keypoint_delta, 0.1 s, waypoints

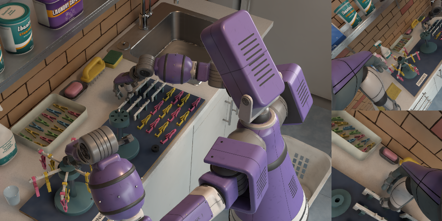R -164 1405 1593, 0 100 0, -86 0 50, 18, tips 15 30 124, 24 63 125, 6 63 125, -10 40 66. L -197 1028 874, 0 100 0, 62 0 -78, 90, tips 15 6 124, 23 -99 125, 6 -99 125, -10 -40 66. Base. Camera 1477, 1 68 73, 100 -1 0

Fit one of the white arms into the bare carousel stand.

R501522501495499502503499497t500500500m500499500r500500499 L500500500502500497497500504t500500500i500500500m500500501r500500500 B500500500
